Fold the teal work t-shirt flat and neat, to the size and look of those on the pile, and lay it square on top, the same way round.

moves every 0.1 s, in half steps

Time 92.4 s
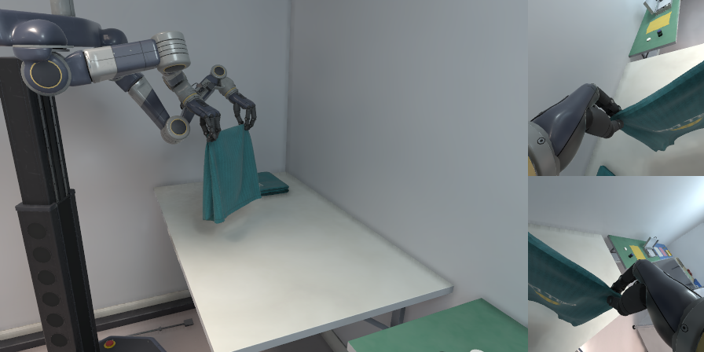C519 R457579571511599495590488457003t516532624i520550626m505551625r487548622l472588610e438508511 L482579621511599494411513543003t512466625i523449626m504448626r487453622l472451609e419577590

B518502549
B521503557
Lt507463483 B523504563
B525504568
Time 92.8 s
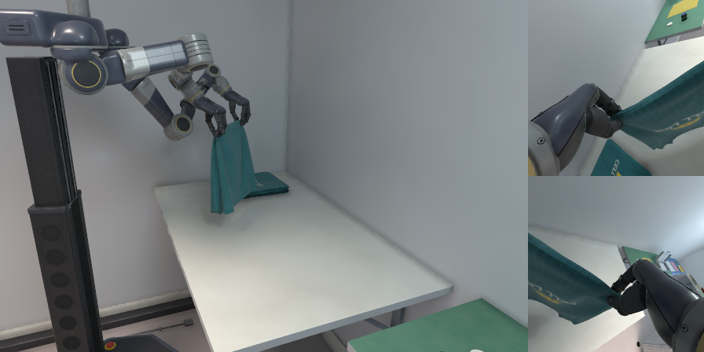C519 R459579589511599497595488472003t516533624i520550626m505551625r487548622l472588610e450508528 L476579642512599496405512529003t512466625i523449626m504448626r487453622l472451609e418577602

B527504573
B528504576
B528505578
B528505579
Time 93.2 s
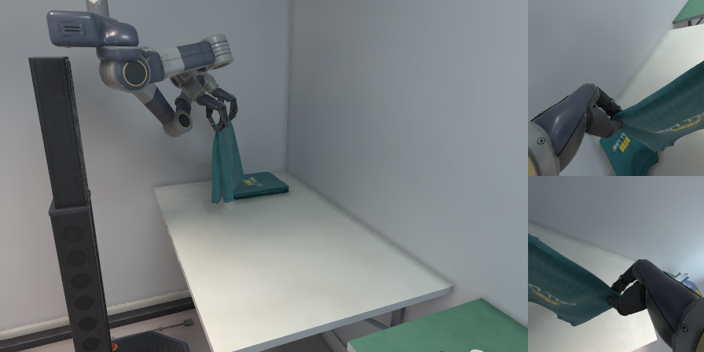C519 R455579619512599500599488497003t517533624i520550626m505551625r488548622l472588610e462508554 L459579675512599499401512503003t511466624i523449626m504447627r487453622l472451609e413577619

B528505579
B528504577
B527504573
B525504569
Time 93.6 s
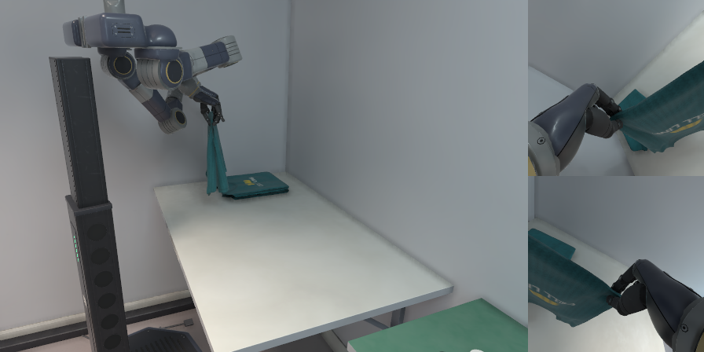C519 R446579644511599502597488520003t518533624i520550626m505551625r488547622l472588610e467508583 L436579699512599502403513480003t511466624i522450626m504447627r487453622l472451609e405577634

B523504564
B521503557
Lm501514493 B519502550
B516502542
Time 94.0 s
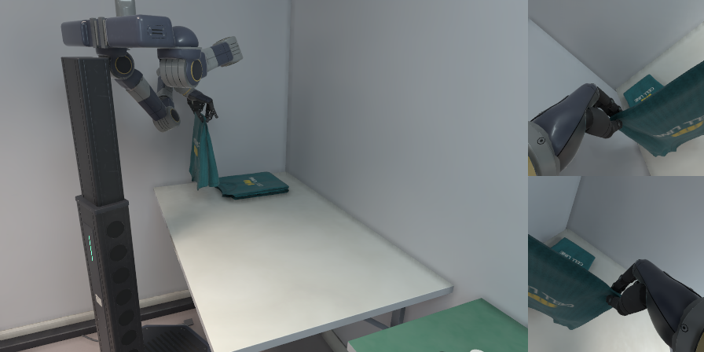C519 R435579660511599504592488537003t518533624i520551626m505551625r488547622l472588610e467507605 L416579713512599504408513464003t510466624i522450626m501447627r487453622l472451609e396577644

Lt509463483 B512502533
Li496520490 B508501524
B505500514
R500498494
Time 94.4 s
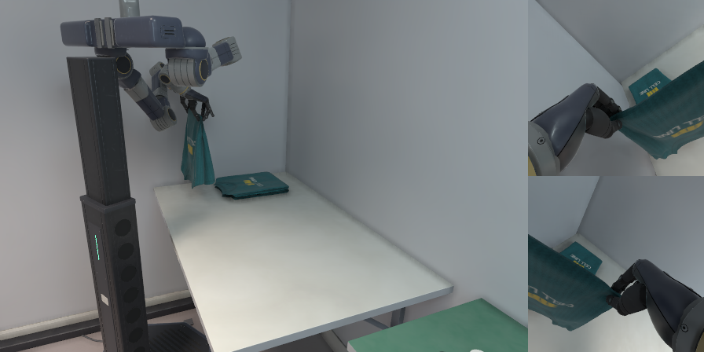C519 R431579666511599505590488542003t518533624i520551626m505550625r488547622l472588610e465507615 L408579717512599505410513458003t509466624i522450626m501447627r487453621l472451609e392577648

hold
hold
hold
hold
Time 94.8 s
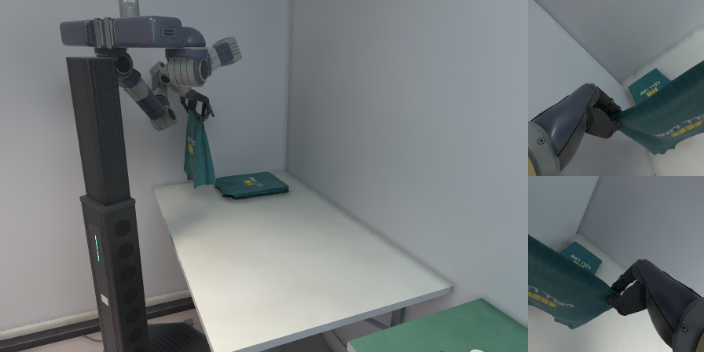C519 R431579665511599505590488542003t518533624i520551626m505550625r488547622l472588610e465508615 L409579717512599505410512458003t510466624i522450626m501447627r487453621l472451609e392577648

hold
hold
hold
hold
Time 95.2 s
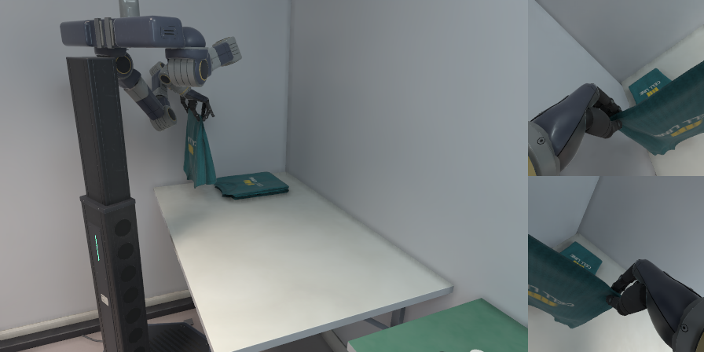C519 R431579666511599505590488542003t518533624i520551626m505550625r488547622l472588610e465508615 L409579717512599505410513458003t510466624i522450626m501447627r487453622l472451609e392577648

hold
L501498496
hold
hold
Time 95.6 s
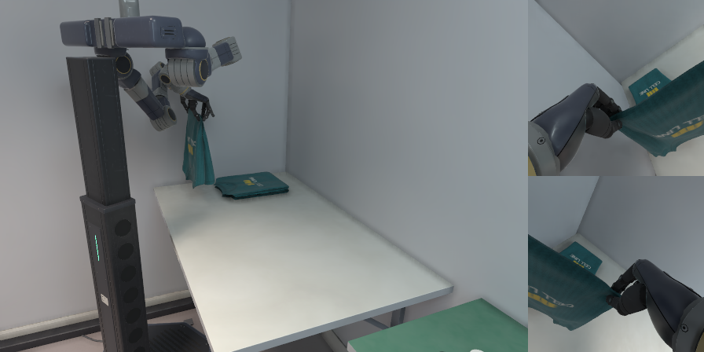C519 R431579665511599505590488542003t518533624i520551626m505550625r488547622l472588610e465508615 L409579717512599505410512458003t510466624i522450626m501447627r487453622l472451609e392577648

hold
hold
hold
hold
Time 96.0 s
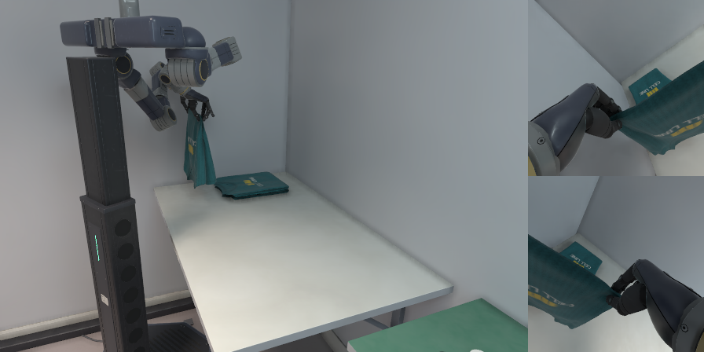C519 R431579665511599505590488542003t518533624i520551626m505550625r488547622l472588610e465508615 L409579717512599505410512458003t510466624i522450626m501447627r487453622l472451609e392577648

hold
hold
hold
hold
hold
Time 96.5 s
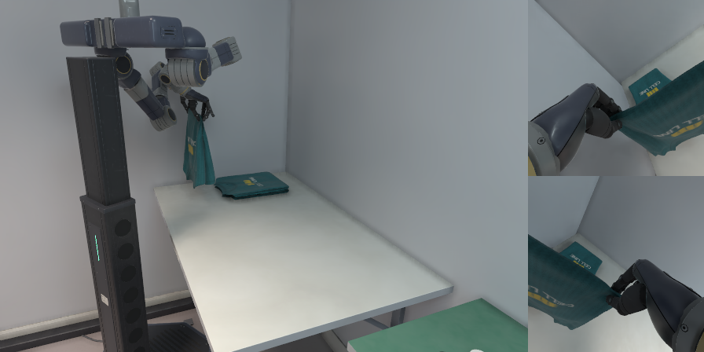C519 R431579666511599505590488542003t518533624i520551626m505550625r488547622l472588610e465508615 L409579717512599505410512458003t510466624i522450626m501447627r487453622l472451609e392577648

hold
hold
R498506499 L498506499
R496516501 L494516502
R495522504 L493520504
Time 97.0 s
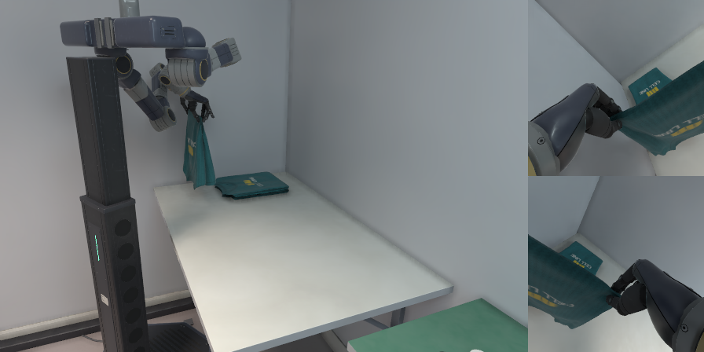C519 R431581666511599505590488542003t518533624i520551626m505550625r488547622l472588610e465509615 L408581717511599505410512458003t510466624i522450626m501447627r487453622l472451609e391578647

R495522506 L493520506500498500500
R497524505500498500500 L496522507
R498526507 L498526507
R500528506 L499526504502498501500
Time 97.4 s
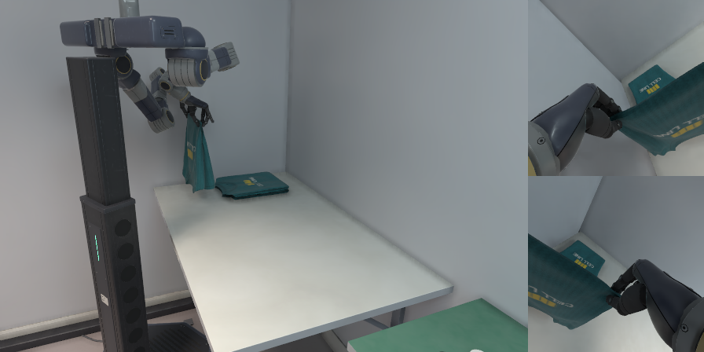C519 R430587668511599505590488543003t518533624i520551626m505550625r488547622l472588610e463513616 L407587720511599504410512458003t509466624i522450626m501447627r487453622l472451609e390579646

R502526506 L499526504
R503528503502498499500e494510502 L503528503
R506528505 L505530503500498500500
R507528504 L507530504
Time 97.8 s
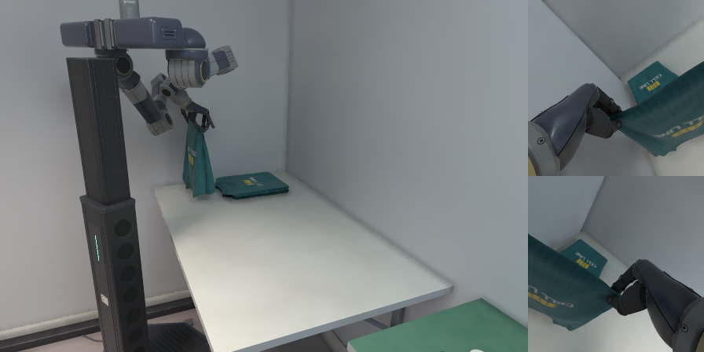C519 R430593670511599505589488544003t518533624i520551626m505550625r488547622l472588610e461516617 L408594721511599505411512456003t509466624i522450626m501447627r487453622l472451609e389582644

R512532505500498500500 L512528505
R516532506 L516530506500498500500
R520528505500498500500 L519528507
R523524506 L521524507502498499500
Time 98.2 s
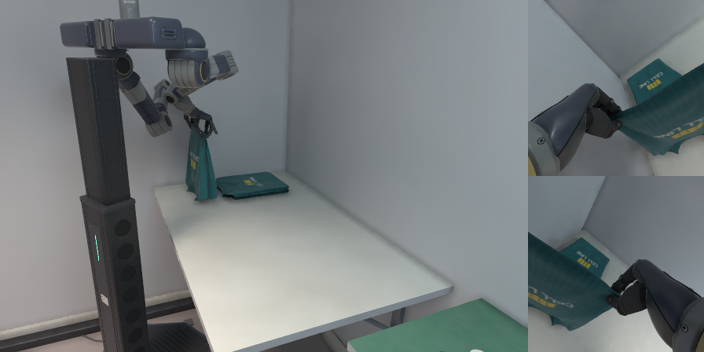C519 R434601672511599505589488545003t518533624i520551626m505550625r488547622l472588610e462521617 L411601723511599505411512456003t509466624i522450626m501447627r487453622l472451609e388583643

R523520508 L523520508
R527516509501498502500e512504497 L527516509501498502500e511488501
R532514511 L532512511
R537512512 L537508512
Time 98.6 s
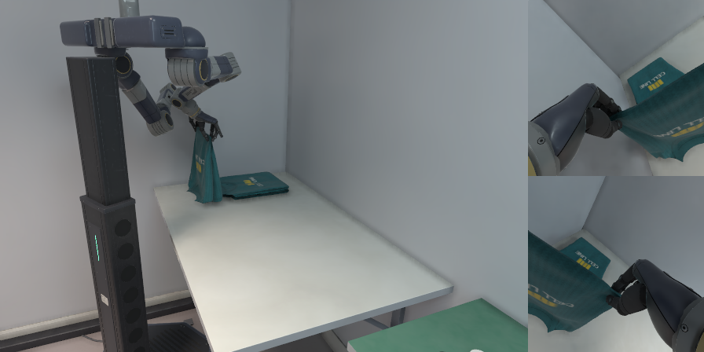C519 R440605675510599505588489545003t518533624i520551626m505550625r488547622l472588610e465522616 L417605726510599505412511455003t509466624i522450626m501447627r487453622l472451609e390581642

R539510512500498500500 L539508512500498500500
R541508513 L539508514
R539508514501498502500 L539510514501498502500
R537510512 L539510514
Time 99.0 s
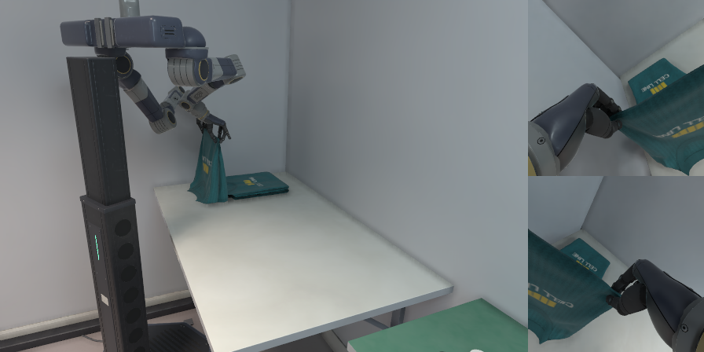C519 R448608679510599505588489546003t518533624i520551626m505550625r488547622l472588610e469524614 L425608730509599505412510454003t509466624i522450626m501447627r487453622l472451609e393579644

R537512512e513506494 L539510512
R537514512500498500500e509502495 L534512511
R535514513 L532512511500498500500
R532514511 L532514511
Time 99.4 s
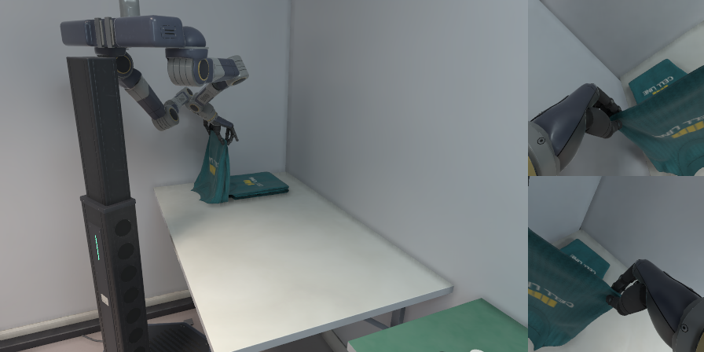C519 R456611682509599505588490547003t518533624i520551626m505550625r488547622l472588610e472525613 L433611734509600504412510453003t509466624i522450626m501447627r487453622l472451609e395576647

R532514510501500502500 L532514510
R532514510501498502500 L530514510
R531514508 L530512510501498502500
R529514508 L527512509
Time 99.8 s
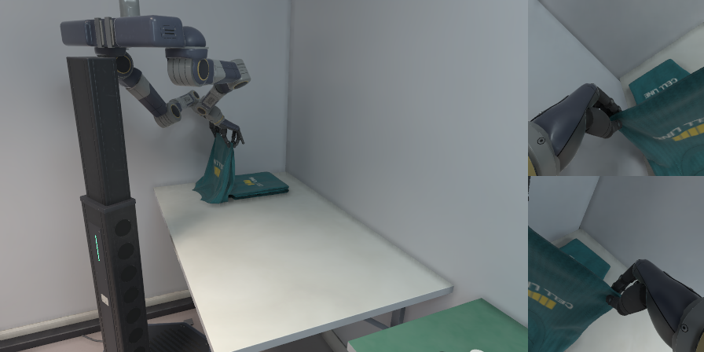C519 R463615685508600504587491548002t518533624i520551626m505550625r488547622l472588610e474528612 L440615737508600504413509452003t509466624i522450626m501447627r487453622l472451609e396573650

R526514509 L527512507
R523512506 L524512505
R522512504 L523510506
R522510504500498500500 L520510505
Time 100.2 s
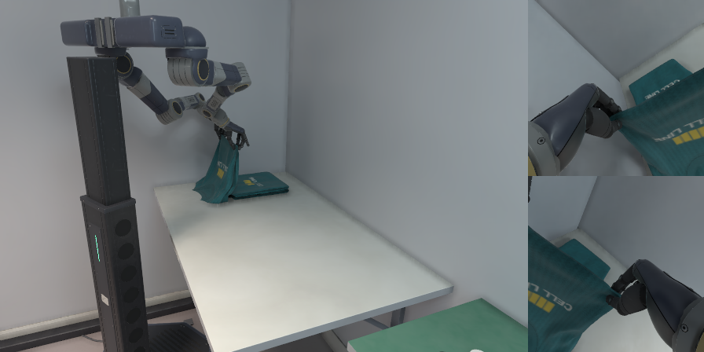C519 R469618688508600505587491548002t518533624i520551626m505550625r488547622l472588610e474531611 L446618739508600504413509452003t509466624i522450626m501447627r487453622l472451609e398570652

R518508503 L516508504
R511504501 L509502502
hold
hold
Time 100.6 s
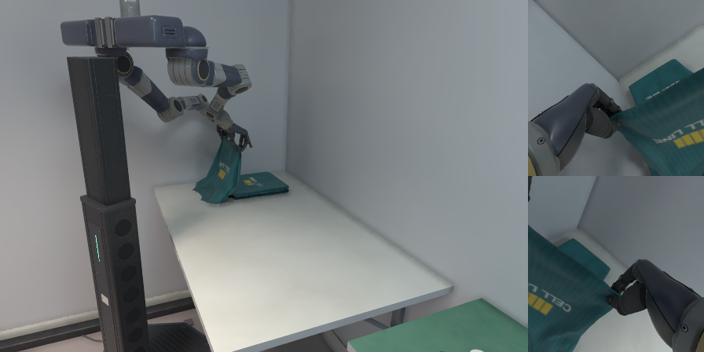C519 R471619689508600504587491549002t518533624i520551626m505550625r488547622l472588610e474532611 L448619740508600504413509452003t509466624i522450626m501447627r487453622l472451609e398569654

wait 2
L501498496
hold
L501498496
L501498496
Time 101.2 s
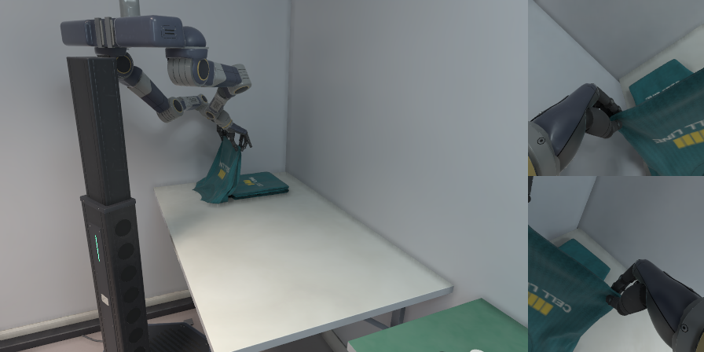C519 R471619689508600504587491549002t518533624i520551626m505550625r488547622l472588610e474532611 L449620740508600504413509452003t509466624i522450626m501447627r487453622l472451609e398569654

hold
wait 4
R496498495 L494496493500498500500 B501501499
R491498490501498502500e501496502 L488496487 B504503496
R486498487e501492502 L483498484500498500500 B507505493
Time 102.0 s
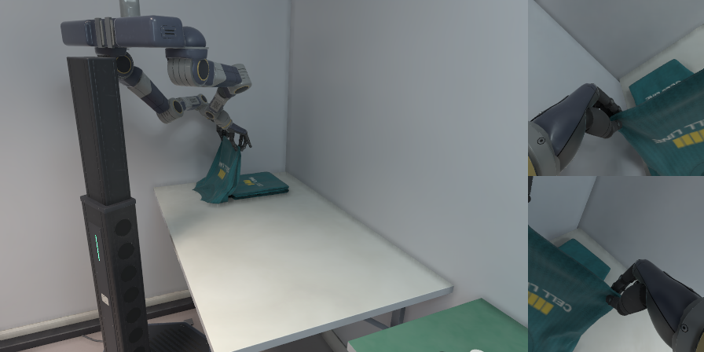C519 R471619688508600505587491549002t518533624i520551626m505550625r488547622l472588610e475532612 L448619739508600505413509452003t509466624i522450626m501447627r487453622l472451609e398570653

R486500487500496500500 L479500485500496500500 B509507491
R484500488 L477500486498496501500 B509507491
R484498488500496500500 L479498483498496501500 B509507491
R486496487 L481496485 B507505493
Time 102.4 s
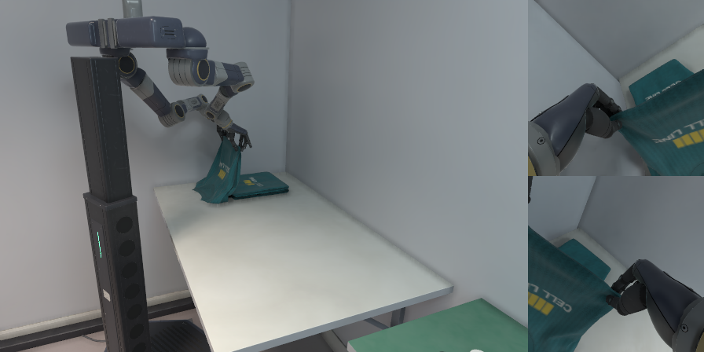C519 R471620689508600505587491548002t518533624i520551626m505550625r488547622l472588610e477530614 L449620740508600504413509451003t509466624i522450626m501447627r487453622l472451609e400575653

R492496488 L488496487 B504503496
hold
L498496492 B501500499
R498498492500498500500 L496498493 B501501498
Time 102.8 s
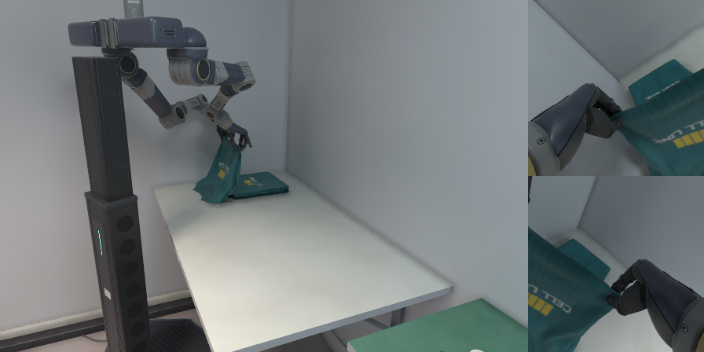C519 R471619689508600505587491548002t518533624i520551626m505550625r488547622l472588610e478530615 L448619740508600504413509452003t509466624i522450626m501447627r487453622l472451609e400576654

R496500495 L494500495500498500500 B502502498
R495500497 L493500496 B503502498
R493500496500498500500 L490498495500498500500 B504502497
R491500492 L489498491 B504503496
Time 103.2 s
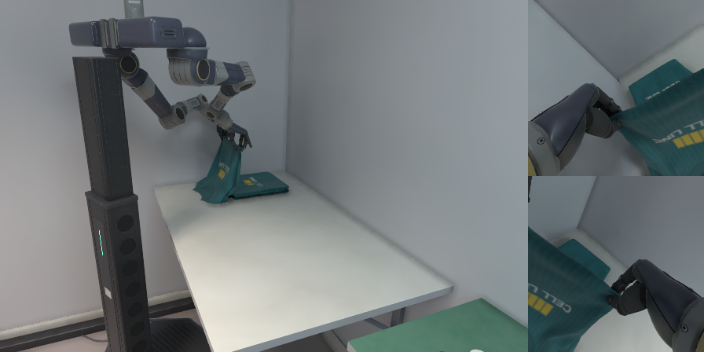C519 R471619689508600504587491548002t518533624i520551626m505550625r488547622l472588610e479530615 L448619740508600504413509452003t509466624i522450626m501447627r487453622l472451609e400577654

R490498488500498500500 L488498487500498500500 B504504495
R488496487500498500500 L485498485 B505504494
R488496489500498500500 L483496486500496500500 B506505494
R488498489500496500500 L483498486e501506487 B506505494
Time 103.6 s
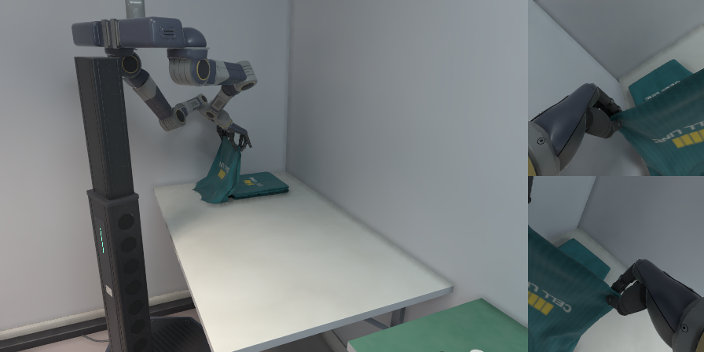C519 R471619689508600504587491548002t518533624i520551626m505550625r488547622l472588610e480530617 L448619740508600504413509451003t509466624i522450625m501447627r487453622l472451609e400579654

R488500489 L482500487500498500500 B507505493
R488500487500498500500 L482498487500498500500 B508505492
R488498487500496500500e499496502 L481498485500496500500 B508506492
R485498485e500492500 L480498483500496500500 B507506492
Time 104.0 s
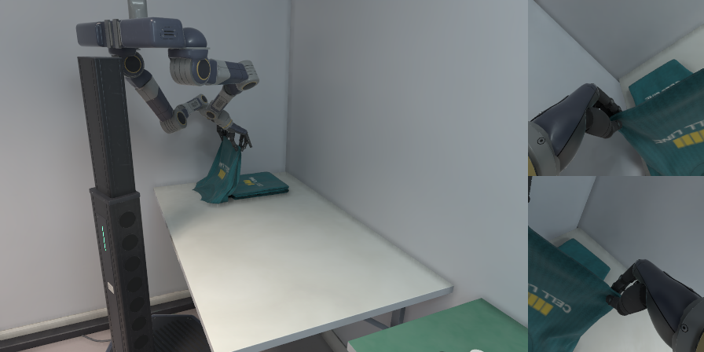C519 R471619689508600504587491548002t518533624i520551626m505550625r488547622l472588610e481529618 L449620740508600504413509452003t509466624i522450625m501447627r487453622l472451609e401582654

R483498484500496500500e502498499 L478496481500496500500 B508506492
R481498485500496500500e500496500 L476496482 B508506492
R483498486500496500500 L479500483501496502500 B508507491
R486498487 L479498485 B509507491
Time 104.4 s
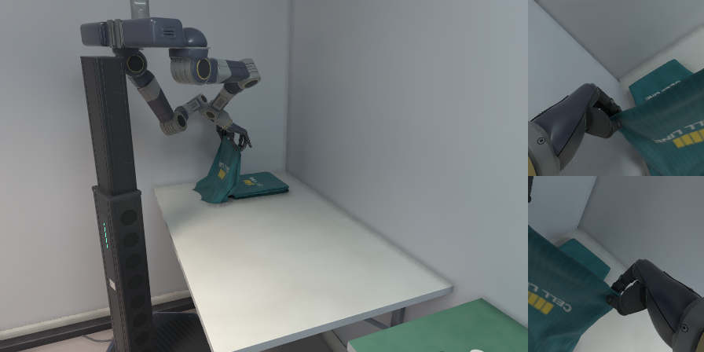C519 R471619689508600504587491549002t519533624i520551626m505550625r488547622l472588610e483528621 L448619740508600504413509452003t509466624i522450625m501447627r487453622l472451609e401584654

R485500485500496500500 L479500483500496500500 B509506491
R484498488 L479498483 B508506492
R485498485500496500500 L479498483500498500500 B508506492
R483498484 L479498483500496500500 B508506492
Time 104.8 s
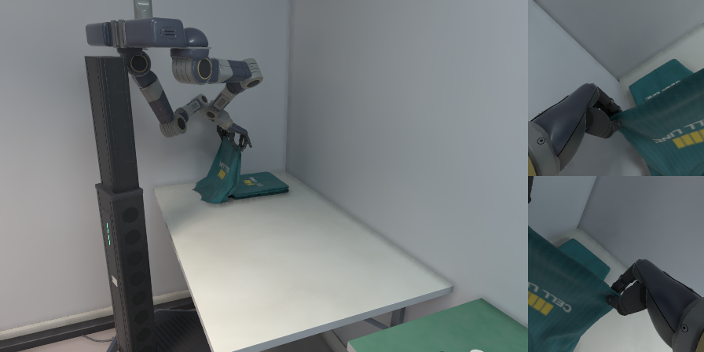C519 R471619689508600504587491549002t519533624i520551626m505550625r488547622l472588610e485527623 L448619740508600505413509452003t509466624i522450625m501447627r487453622l472451609e400587655

R485498485500496500500 L479498483 B508506492
R486498487 L481498485498498501500 B507506493
R488498489500498500500 L483498486500496500500 B507505493
R488500489501498502500 L483498486 B506505493
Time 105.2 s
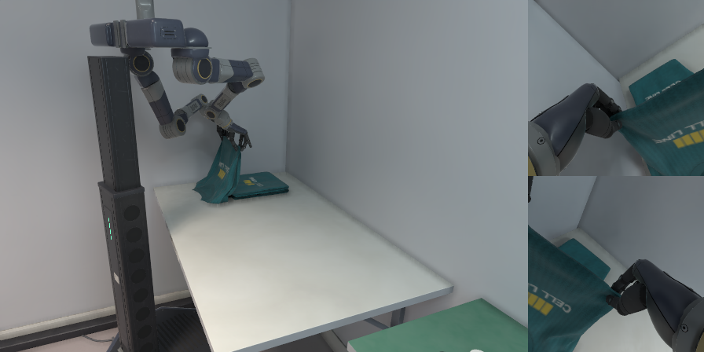C519 R471619689508600504587491548002t518533624i520551626m505550625r488547622l472588610e487527624 L448619740508600504413509451003t509466624i522450625m501447627r487453622l472451609e399589656

R488498489501496502500e499494502 L483498486500498500500 B506505494
R488498489 L486498487 B505504495
R489498491 L487498489500498500500 B505503495
R493498492500498500500 L489498491 B504503496
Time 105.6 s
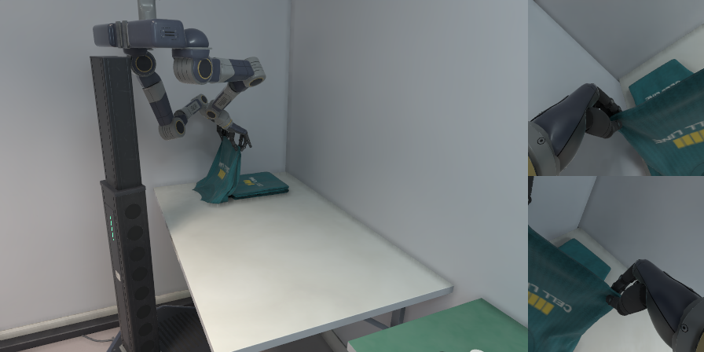C519 R471619689507600504587492548002t518533624i520551626m505550625r488547622l472588610e488526626 L448619740508600504413509452003t509466624i522450625m501447627r487453622l472451609e398591657

R493498492 L491498490500498500500 B504503496
R496500493 L491498492 B503502497
R496500493 L494498493 B502502498
hold
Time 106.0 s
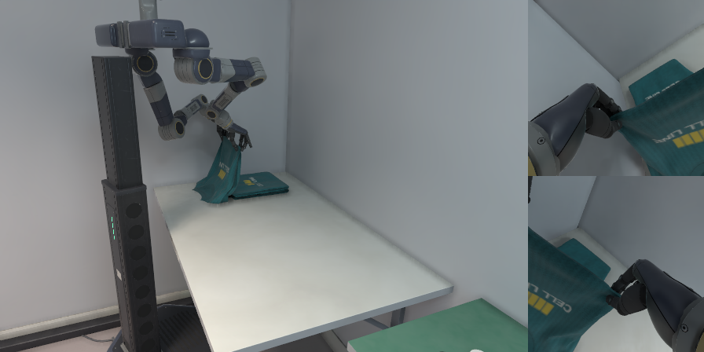C519 R471619689507600504587492548002t518533624i520551626m505550625r488547622l472588610e488527627 L448620740508600504413509452003t509466624i522450625m501447627r487453622l472451609e398591657

hold
hold
R499498496
L499498496
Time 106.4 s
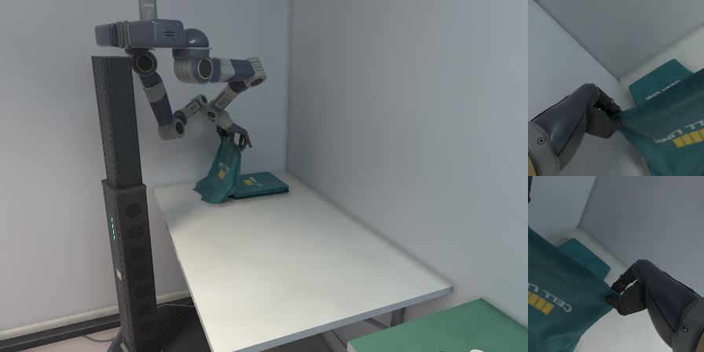C519 R471619689507600504587492548002t518533624i520551626m505550625r488547622l472588610e488527627 L448619740508600504413509452003t509466624i522450625m501447627r487453622l472451609e398591657

hold
hold
hold
hold
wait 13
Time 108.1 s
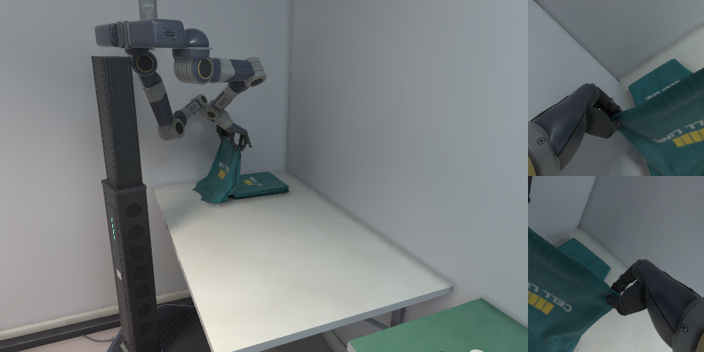C519 R471619689507600504587492548002t518533624i520551626m505550625r488547622l472588610e488527627 L448619740508600504413509452003t509466624i522450625m501447627r487453622l472451609e397591657

R508504500 L506504500
R516510504 L516510504
R522516504500498500500 L523514506
R524518505 L525516507501498502500
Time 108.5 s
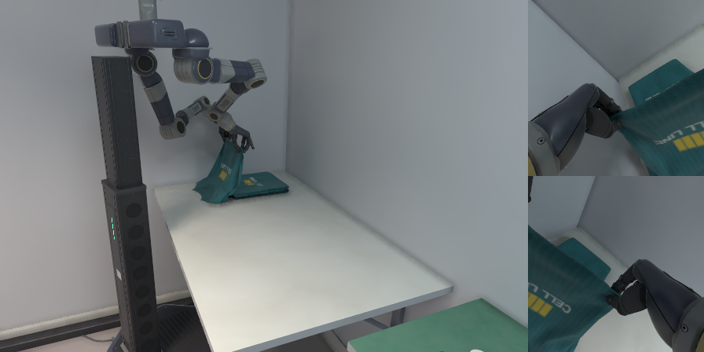C519 R475622690507600504587492549002t519533624i520551626m505550625r488547622l472588610e489528626 L452622741507600504413508452003t509466624i522450625m501447627r487453622l472451609e399591658

R529518508 L527518509
R529520508501498502500 L529520508500498500500
R530524510 L530522510
R532524511500498500500e508532485 L532524510500498500500
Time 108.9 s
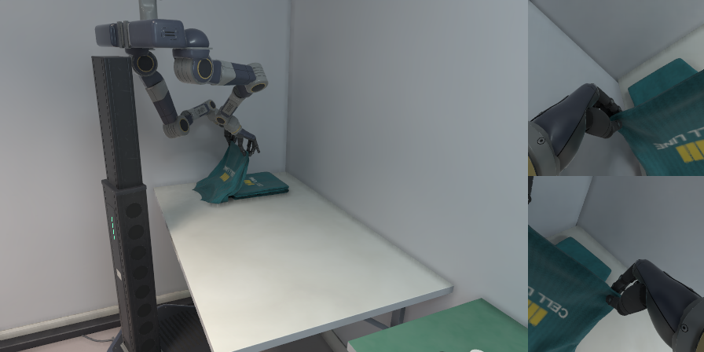C519 R481628693506600504587493550002t519533624i520551626m505550625r488547622l472588610e490532624 L459628744507600504413508450003t509466624i522450625m501447627r487453622l472451609e402589660

R534526509 L532524511
R536526510 L532526511501498502500
R534526511500498500500 L535524513
R532526511 L535524513
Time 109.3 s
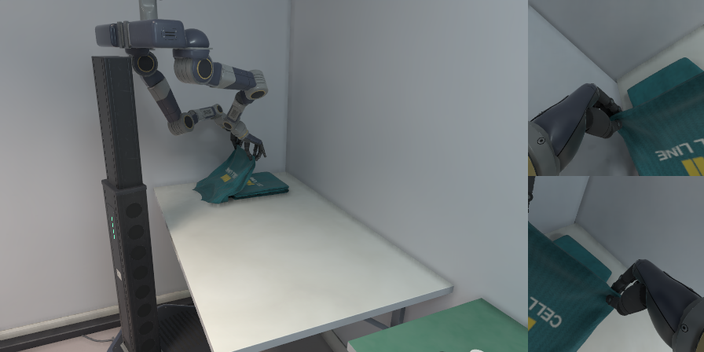C519 R489634696506600503586493551002t519533624i520551626m505550625r488547622l472588610e490538622 L466634747506600503414507450003t509466624i522450625m501447627r487453622l472451609e407586664

R532524511 L532526511500498500500
R532524510501498502500 L530526510
R530524510 L530522510
R530524510e485518504 L529522508501500502500
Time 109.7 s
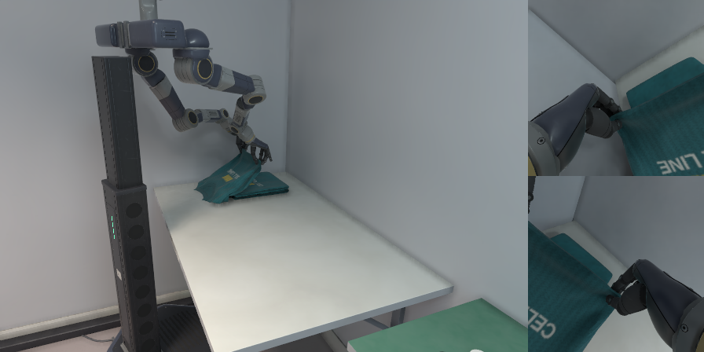C519 R496639699505600503586494551002t519533624i520551626m505550625r488547622l472588610e489543622 L473639750505600503414506449003t509466624i522450625m501447627r487453622l472451609e411583669

R526522509 L525520507
R523518508 L521518508500498500500
R519516507 L521516507
R516512504500498500500 L516512506
